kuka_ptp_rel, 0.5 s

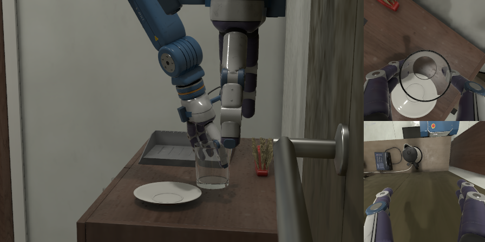R joints 133 0 63 0 -70 -90, 660 -225 1114, -1 0 -100, 0 100 0, 126, tips 0 -75 146, 12 74 147, -12 74 147. L joints 128 32 97 104 19 -16, 584 431 898, 29 17 -94, 53 -85 1, 67, tips 0 45 145, 12 -39 147, -12 -40 147. Torso joints 778. Camera 687 -820 1229, -13 97 -20, 99 14 1

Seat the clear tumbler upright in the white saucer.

R: PTP_REL {A1 -0.07, A2 0.01, A3 -0.09, A4 0.00, A5 -0.04, A6 0.00}
L: PTP_REL {A1 7.21, A2 9.39, A3 18.06, A4 -33.95, A5 8.66, A6 28.35}
L: GRIP(52.1)
